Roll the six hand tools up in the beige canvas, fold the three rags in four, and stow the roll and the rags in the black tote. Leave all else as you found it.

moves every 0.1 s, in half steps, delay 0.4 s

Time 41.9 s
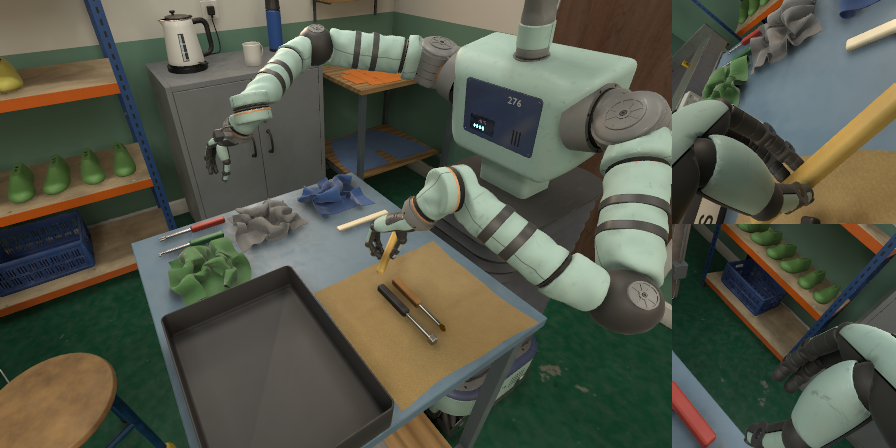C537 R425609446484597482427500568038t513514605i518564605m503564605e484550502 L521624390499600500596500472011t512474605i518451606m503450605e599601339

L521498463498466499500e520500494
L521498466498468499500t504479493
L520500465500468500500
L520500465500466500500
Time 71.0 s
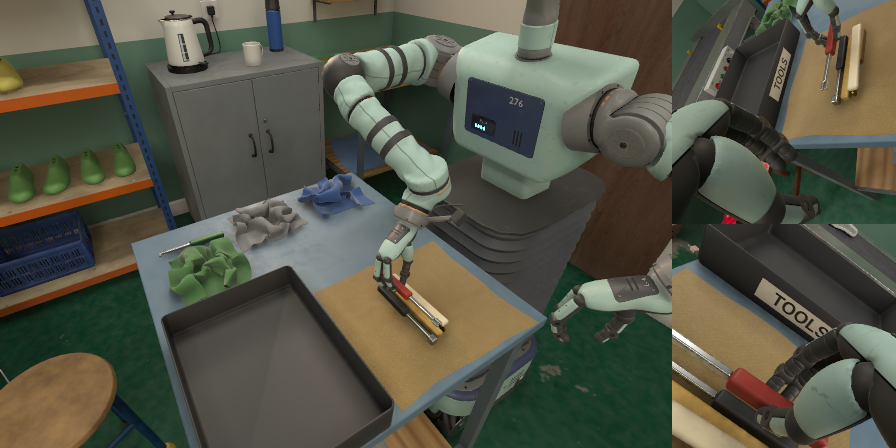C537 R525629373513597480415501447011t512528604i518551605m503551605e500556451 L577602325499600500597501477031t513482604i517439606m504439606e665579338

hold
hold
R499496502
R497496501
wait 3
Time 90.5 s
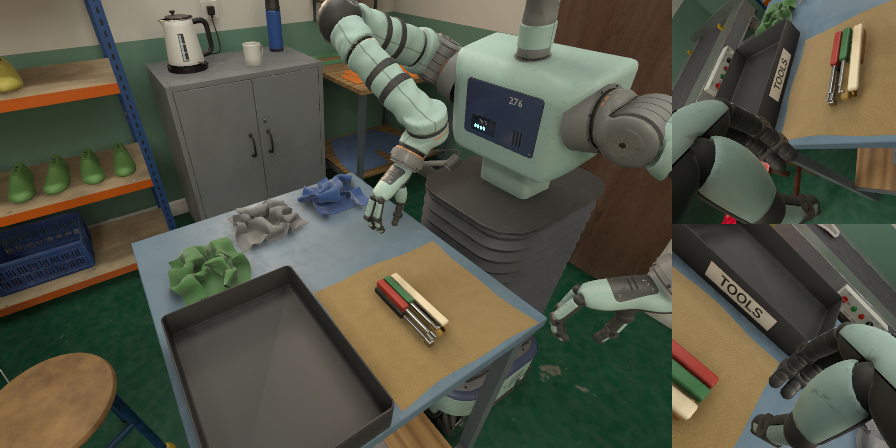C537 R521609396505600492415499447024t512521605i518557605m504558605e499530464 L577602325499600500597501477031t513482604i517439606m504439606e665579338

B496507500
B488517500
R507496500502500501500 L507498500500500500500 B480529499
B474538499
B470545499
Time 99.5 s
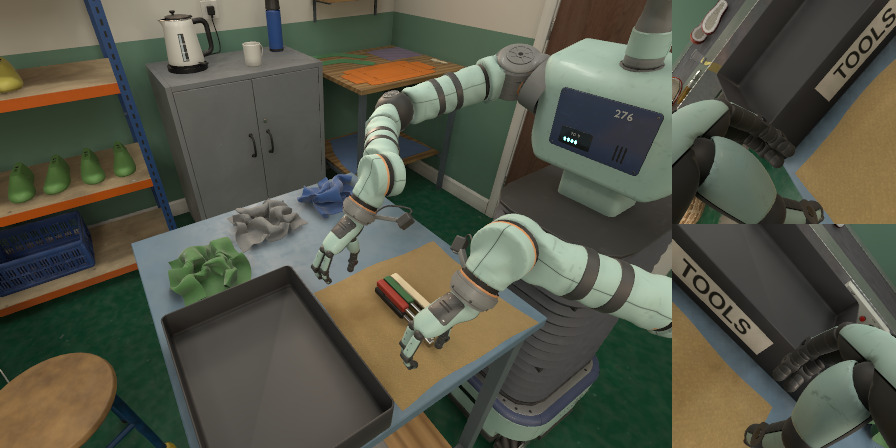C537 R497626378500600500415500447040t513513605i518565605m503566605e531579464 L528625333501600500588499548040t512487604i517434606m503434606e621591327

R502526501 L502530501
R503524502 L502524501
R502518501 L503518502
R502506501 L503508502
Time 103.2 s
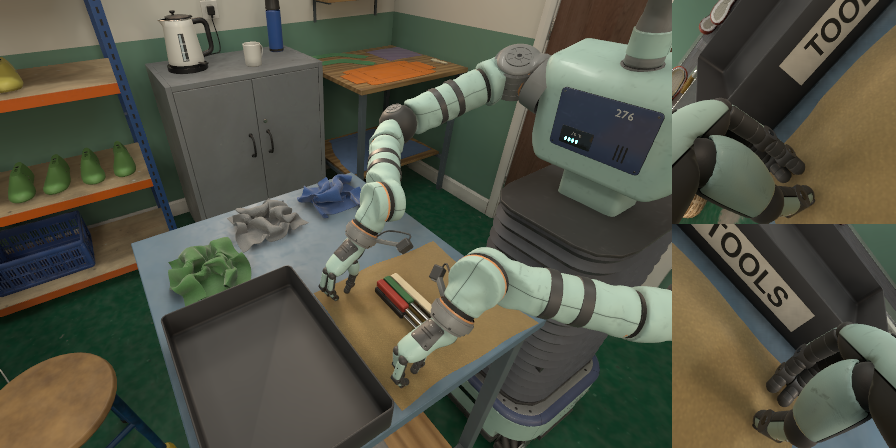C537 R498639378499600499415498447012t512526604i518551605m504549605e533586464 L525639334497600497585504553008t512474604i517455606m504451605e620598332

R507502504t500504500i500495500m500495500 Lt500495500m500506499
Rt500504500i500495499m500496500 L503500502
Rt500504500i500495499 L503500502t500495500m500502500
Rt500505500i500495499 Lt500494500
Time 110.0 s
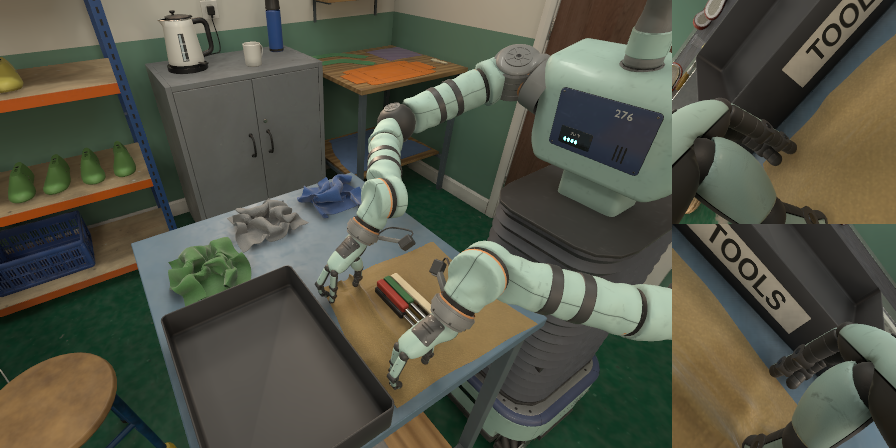C537 R499638378499600500415499447052t511506604i520570609m503572606e533586465 L526637334500600499585501553052t512494604i518430608m502429606e619597332

R501496498i499503498 L498498499
R499496497 L500496500
Ri500502498
Ri500499498 L502496501
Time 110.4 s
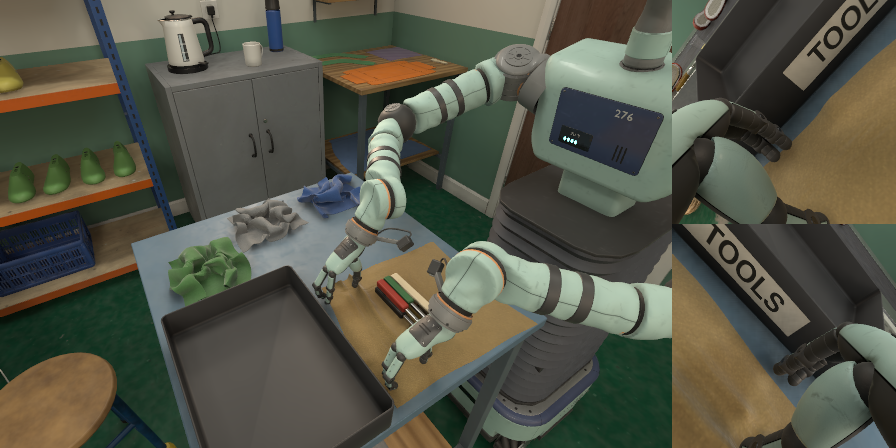C537 R498638378499600499415499447056t512505604i518573608m503573605e533586464 L525637334500600499585501553056t513495604i518427605m503427605e619596332

hold
hold
hold
hold
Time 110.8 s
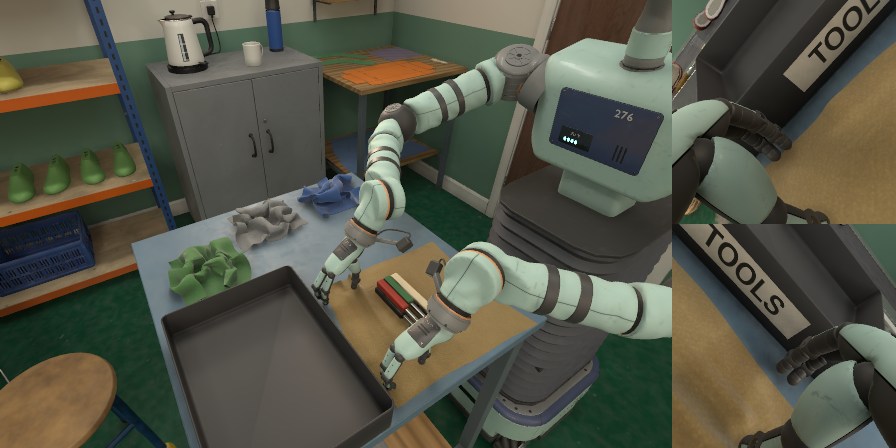C537 R497638377499600499415499447056t512506605i518575606m504573605e533586463 L524637334500600499585501553055t513495604i518427605m504427605e618596332

hold
R505498503e498494496 L502500501
R508500505 L502502501
R508502505 L503502502
R508502505501500498500 L503502502
R508502505 L503502502
R508502505 L502502501
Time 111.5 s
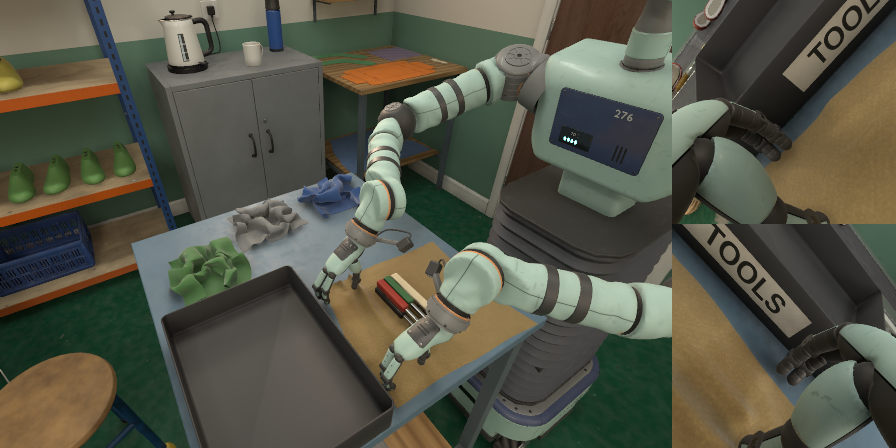C537 R498638377499600499415499447055t512506605i517573605m504573605e533585463 L524638334500600499585501553055t513495604i518427605m504427605e618596333

R508502505 L502502501
R508502505
R508502505 L503502502
R508504505t500499500
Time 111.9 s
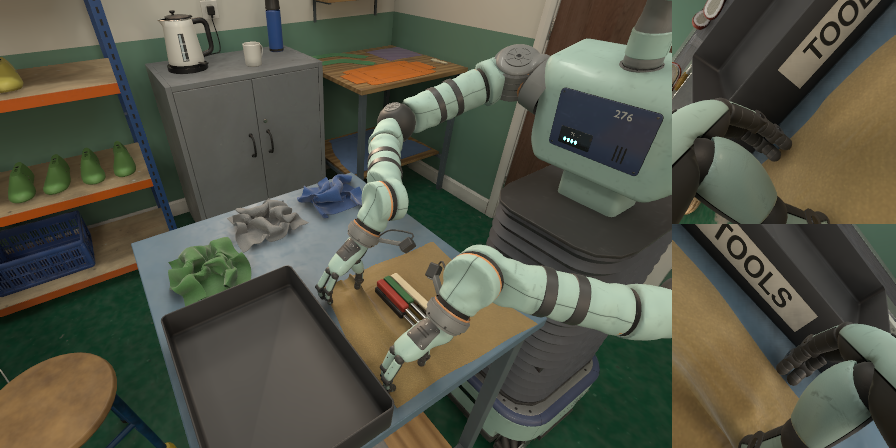C537 R499639378500600500415500447055t512506605i517573605m504573605e533585464 L524639334500600499585501553055t513495604i518427605m504427605e618597333

Rm500499500 L502502501m500501500
hold
Rm500498500 L502502501
Rt501498499
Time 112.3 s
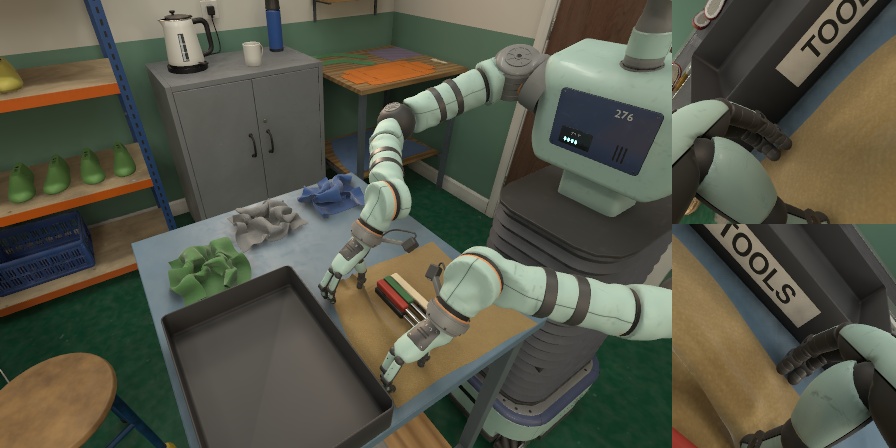C537 R501639379500600500415500447055t512507605i517573605m504574605e533586465 L524640334499600499585501553056t513495604i518427605m504426605e618597333

R503504502t500501500i500497500m500497500 Lt500496500i500503500m500503500
R505504503t500504500i500494500m500492500 L503502502t500494500i500505500m500509500
R507504504t500505500m500489500 L507502504i500505500m500510500
R506504506t500505500i500495500m500495500 L507502504t500494500i500505500m500505500
R506504506t500505500i500495500m500495500 L505502503t500494500i500505500m500504500
R505504503t500504500 L505502503i500505500
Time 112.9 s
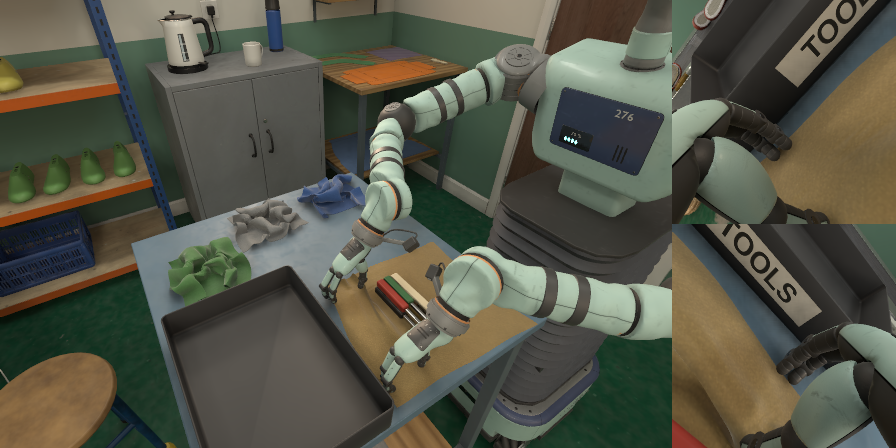C537 R501639379500600500415500447053t512507604i517572605m504574605e532586465 L524640334500600499585501553054t512494604i518428605m504427605e618597333

R505504503t500500501i500499500m499500500 L507502504t500495500
R507504504t501513498i500492499m500497499 L508502503t501494500i500504500
R507504504t502525494i500483497m500492498 L508502503t502481497i499512498m500506499
Rt503532489i500479494m501488497 Lt503471492i499519495m500511497
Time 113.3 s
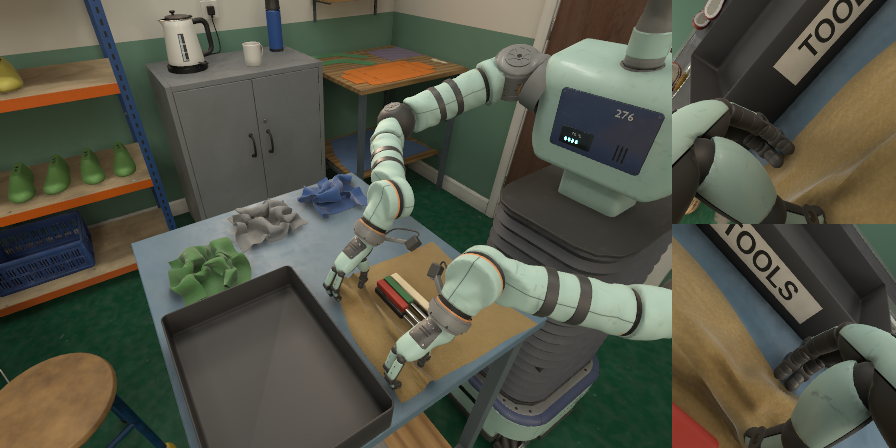C537 R502639380500600500415500447042t513512604i517566605m504566605e532586466 L525640335500600499585501553043t512490604i518433605m504435605e619598333

Rt502519494i500487496m500491498 Lt502476493
Rt500502500i500497500m500495500 Lt501492498i500506499m500506500
Rt499495503i500500501 Lt499504502i500500501
Rt499493504i500501502m500500502 Lt499506503i500499502
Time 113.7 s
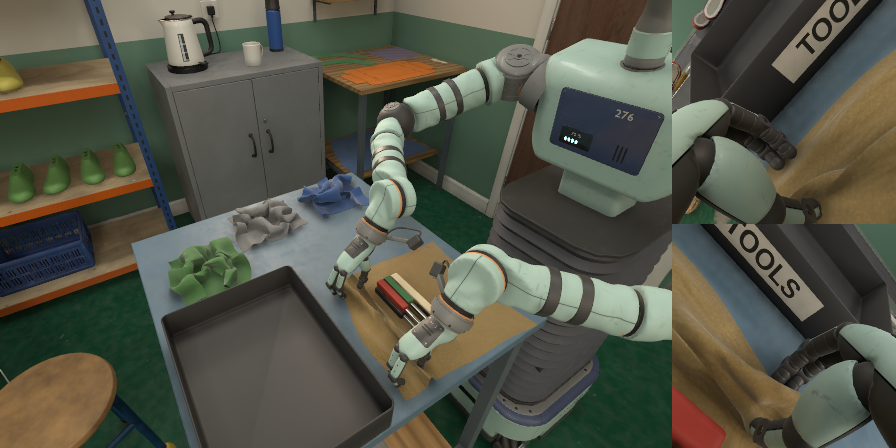C537 R503640381500600500415500447015t514529601i518554603m503559604e532587467 L526640336500600499585501553023t513477603i517443604m504440604e620598332

Rt499494503 Lt499506503i500498502m500501501
Rt499495502i500502501m500500501 L502500501t499505502
Ri500502501m500499501 L503502499m500501501
Rt500496501 Lt500504502
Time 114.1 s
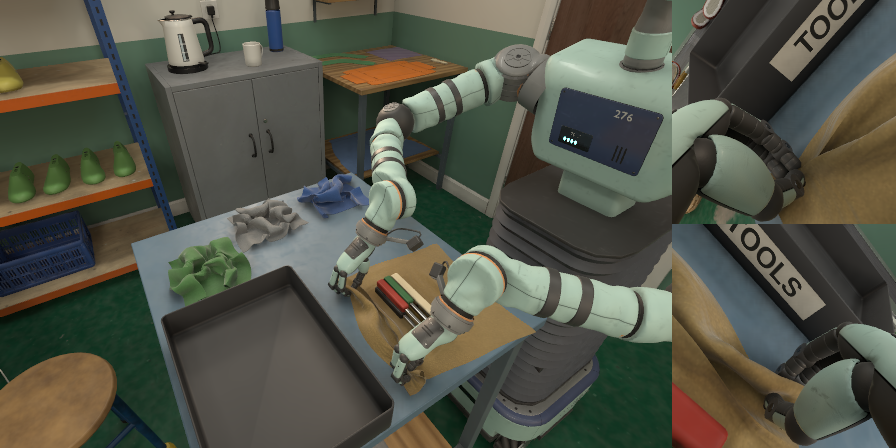C537 R503640381500600500415500447002t514536600i518549603m504553603e532587467 L526640336500600499585501553002t514464600i517452602m504448603e620598332

Rt500496502i500502501m500500501 Li501498501
Lt500504501
Rt500496501
Rt500504499i500496499m500497499 Lt500497499i500503499m500503499e498496499
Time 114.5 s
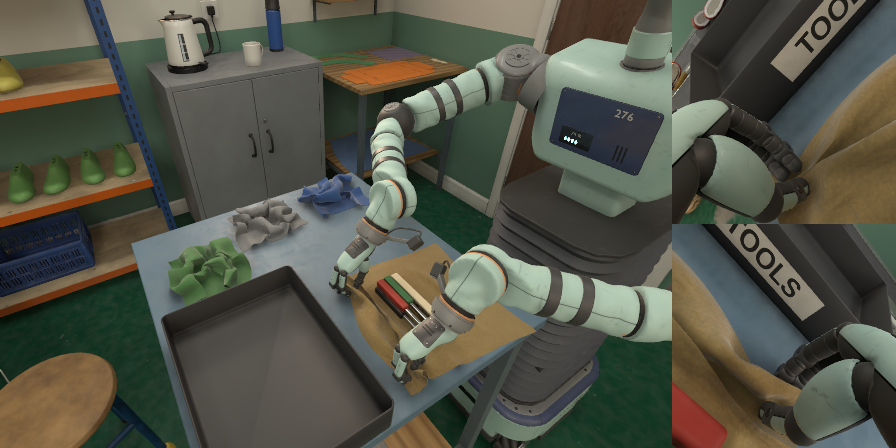C537 R503640381500600500415500447009t513530603i518550604m504552604e532586467 L527640336499600499585501553007t513470603i517451604m504449604e620598332

R503502502t502515494i499489496m500493497 L503504502t501485495i499510497m500506498
R505502503t503525488i499482493m500490496 L505502503t503475488i499517492m500509496
R505500503t503523488i499485493m500491497 L505502503t503477488i499515492m500508496
R505500503i499484493 L505502503i499516492m500507497
R505500503t503521488 L507502504t503478488
Rt503522488i497483492m501494497 Lt503477488i498517492m501506498
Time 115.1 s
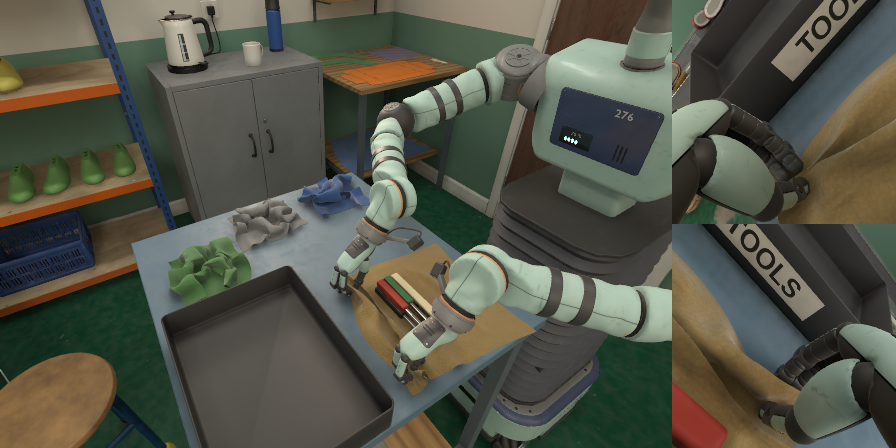C537 R504640381500600500415500447000t513534602i517546603m504549604e532586467 L527640336500600499585501553000t513466602i518454603m504452604e620598332

Ri499482491m501493497 Li498518492m501506498
hold
Rt504523487i499481491 Lt503476487i498519491m500507497
Li499520491m500507497
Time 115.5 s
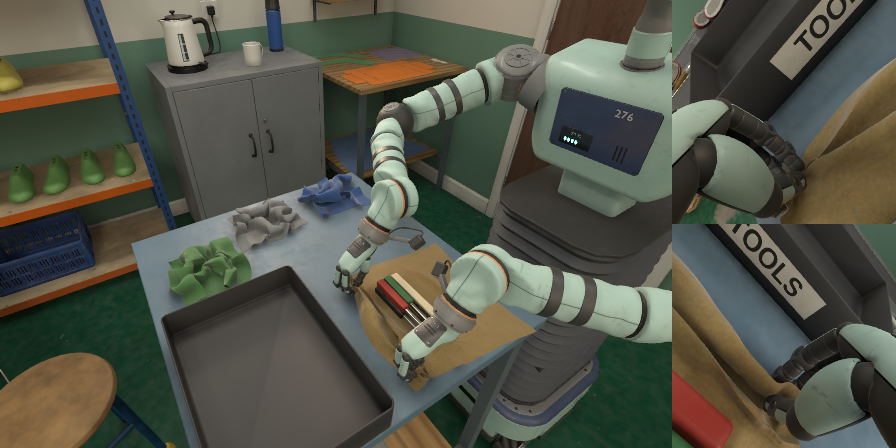C537 R504640381500600500415500447000t512537601i517546604m503544603e532587468 L527640336500600499585501553000t514464602i518454604m503456602e621598331

Lt503475486
Rm500492497 Li499520490m501507497
Lt504474486i499520490m501507497
Ri498481490
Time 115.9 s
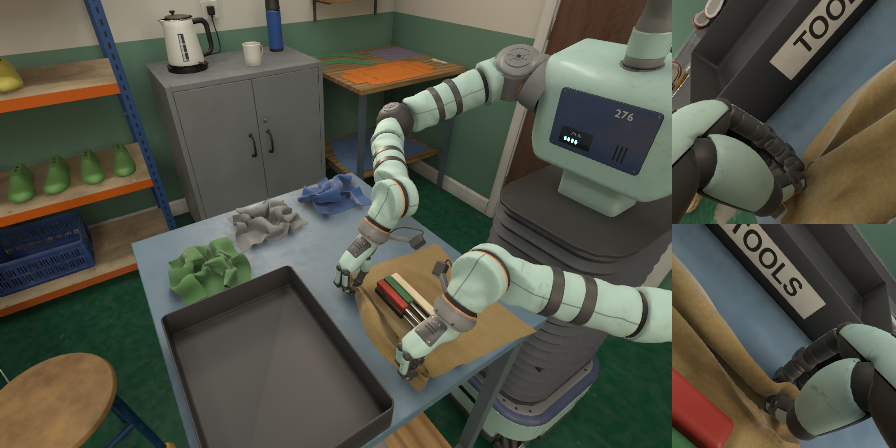C537 R504640381500600499415500447000t512537601i518546604m504544603e532587468 L527640336499600499585501553000t514464602i518454604m503457603e621598331

Rt504524486i498480490 Li499521489m501507496
Lt503473485m501508496
Rt504525486
R503498502m501493496 L503500502500500500500
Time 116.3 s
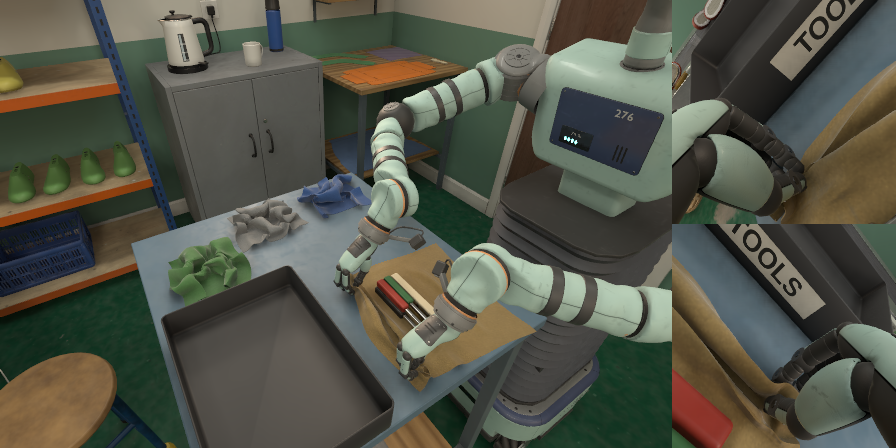C537 R504640381500600499415500447000t512537602i518546604m503543604e532587468 L527640336499600499585501553000t514465603i518454605m503458604e621598331

R503492502499500502500 L503492502499500502500i498522489
R503484502497500505500 L503484502498500503500t503473485
R505476503496500507500m502492496 L505478503497500505500
R508476505496500507500t504525486i497480490 L510476504496500507500m502507497
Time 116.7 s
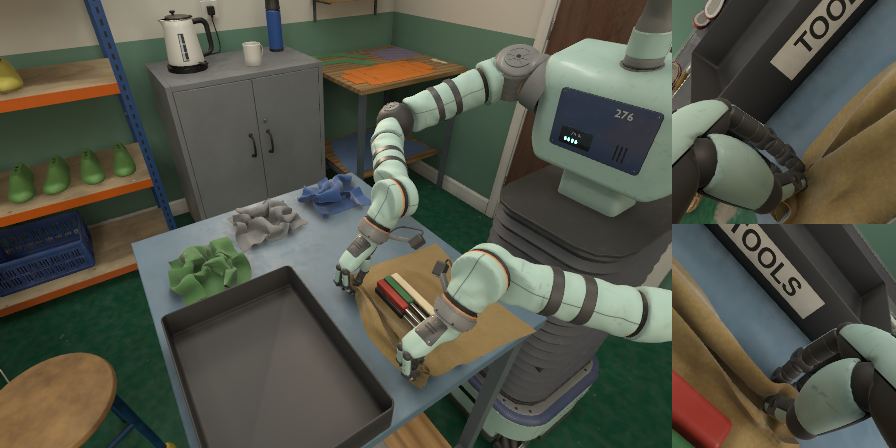C537 R504640381500600500415500447000t513537602i519545604m503543604e532587468 L528640336499600499585501553000t514464603i518454605m502460603e621598331

R508478505496500507500 L510476506496500507500
R510482506496500507500 L510480506496500507500m502507496
R512484507496500507500t504526485i497479489 L512482507496500507500
R512484507497500505500 L514484508496500507500
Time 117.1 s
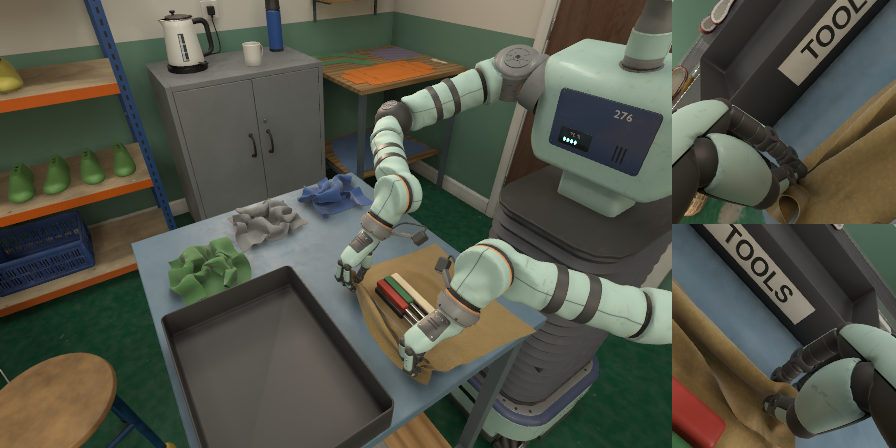C537 R505637381496600497415495447000t513537602i519545605m503543604e532586470 L528637336496600497585504553000t512457600i518458604m502460603e622598330

R510484506497500505500 L514484508496500507500i497518490
R508488505497500505500 L510486506
hold
Lm501508495
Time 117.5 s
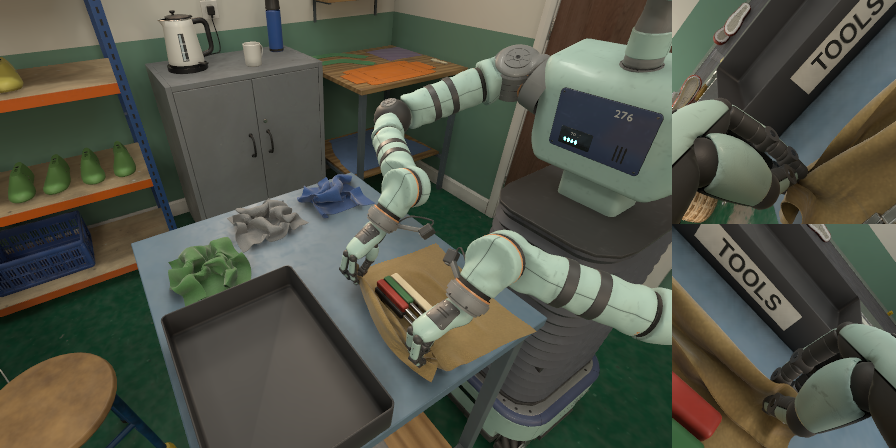C537 R507633383491599494416489448000t513537602i519545605m503543604e531586472 L530633338491599494584511553000t512457600i518459604m503460604e624599329

hold
hold
hold
hold
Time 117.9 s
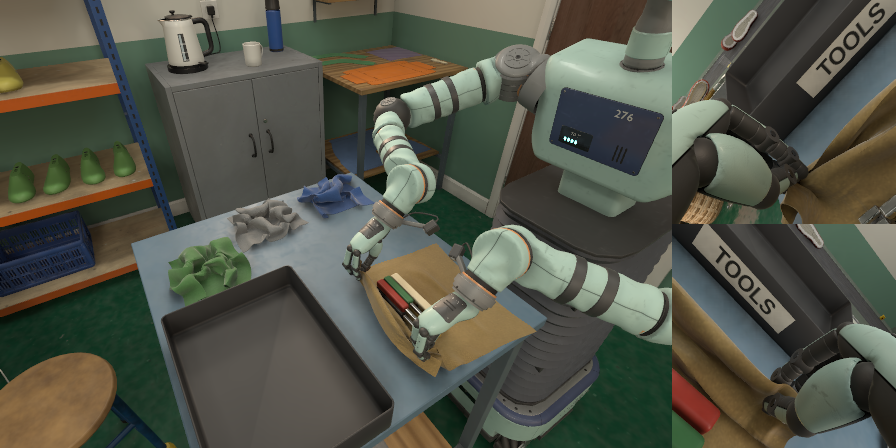C537 R508631383488599492416486448000t513537602i519545605m503543604e531586474 L531631338489599492584513552000t512457600i519459604m503460604e626599328

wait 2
R505494503498500503500 L508496503498500503500
R508492505496500507500 L513494506496500507500
R510492506496500507500 L515492507495500508500
R510492506496500507500 L515492507495500508500
R510492506495500508500 L515494507496500507500
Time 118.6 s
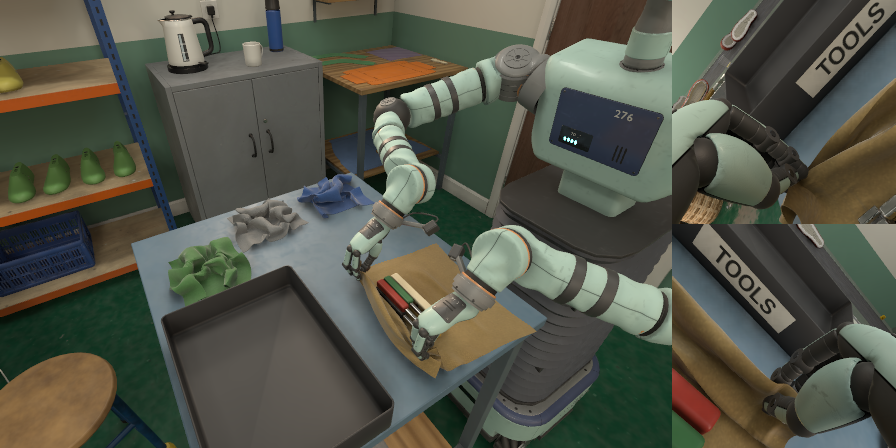C537 R508632383489599493416486448000t513537602i519545605m503543604e531586474 L531631339489599493584513552000t513457601i519459604m504460604e626599328

R510494506495500508500 L514492508496500507500
R509494508496500510500 L514492508495500508500e510504495
R512494507495500508500 L516494508495500508500e512504496
R512496507495500508500 L516496508495500508500e513506499
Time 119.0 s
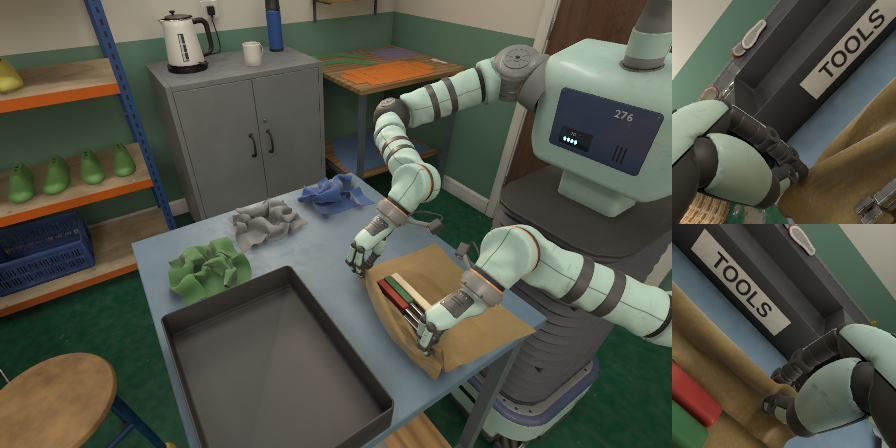C537 R509630384484598489417481448000t513537602i519545605m503543604e531587476 L534630340483598489583520552000t513457601i519459604m504460603e629601327

R510496506495500508500 L514496508495500508500
R512496507495500508500 L514498508496500507500
R510498506496500507500 L514498508496500507500
R510500506496500507500e501504506 L515500507495500508500
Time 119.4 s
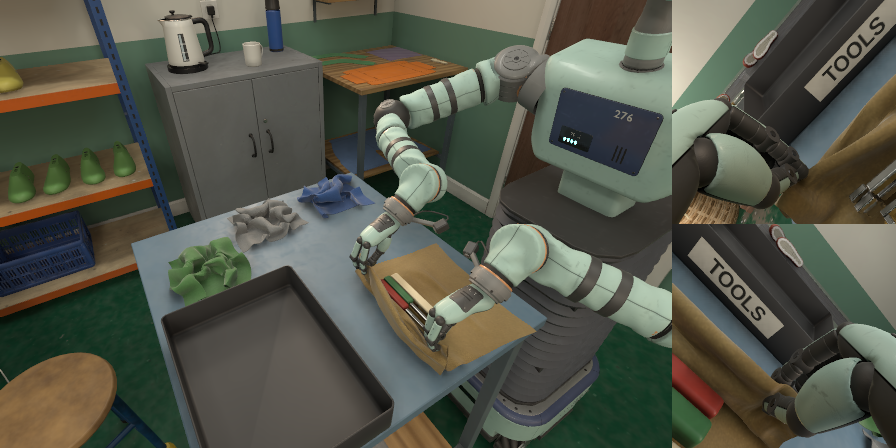C537 R511630386477596486418473449000t513537602i519545605m504543604e532588479 L536629341477596485582527551000t513457601i519459604m504460603e632603326

R511500509495500508500e501506506 L515500507495500508500
R512500507495500508500e503510507 L514500508495500508500
R510500506495500508500 L514500508495500508500
R512500507495500508500 L513500506495500508500
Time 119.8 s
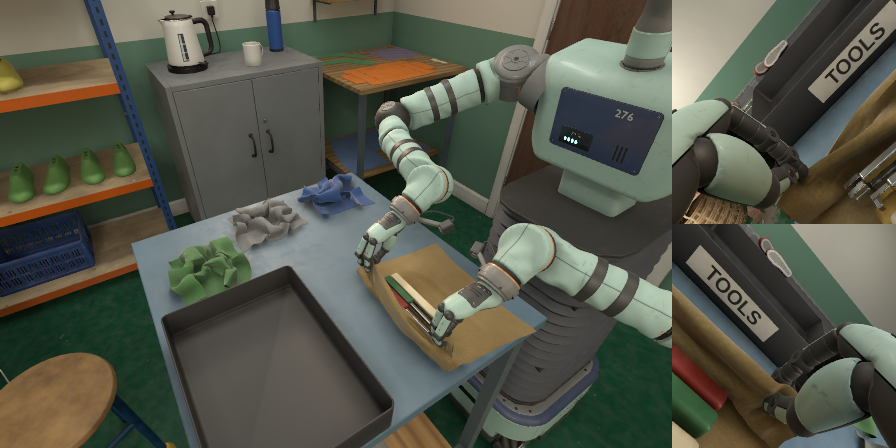C537 R513629387472594482420466450000t513537602i519545605m504543604e533590481 L539629343472594482580533550000t513457601i519459604m504460603e635605326

R512500507495500508500 L513502506496500507500
R510500506496500507500 L512502507496498507500
R508500505497500505500 L512500507496500507500
R505498503498500503500
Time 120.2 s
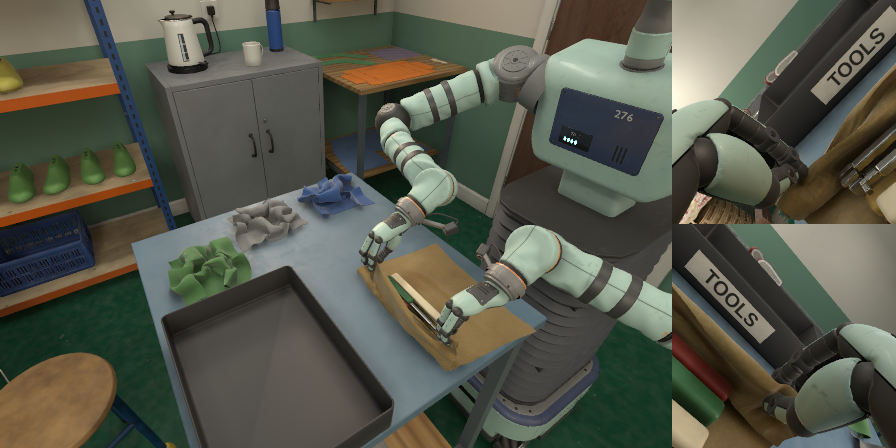C537 R515630388465591478423459452000t513537602i519545605m504543604e533593483 L542630344465591478577541548000t513457601i519459604m504460603e639608326

R503498502
Lt504479487
hold
hold
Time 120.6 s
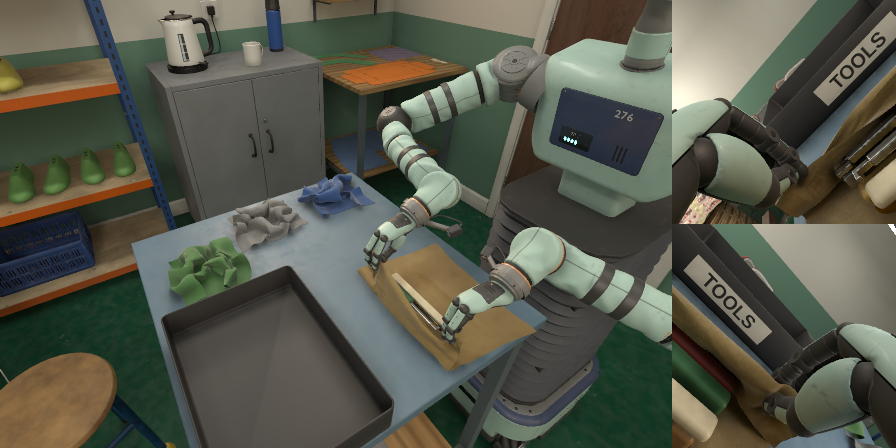C537 R516630389461589475425454453000t513537602i519545605m504542604e534595484 L544630345461589475575546547000t513457601i519459604m504460603e641610326

hold
hold
hold
hold
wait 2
